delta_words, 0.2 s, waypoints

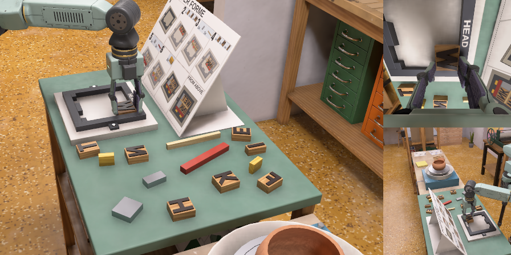R -145 658 1090, 0 100 0, 92 0 39, 49. Base. Camera 713, 2 55 83, 100 -4 0

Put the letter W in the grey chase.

R down 2 tipaway 0 close 10 B500500500
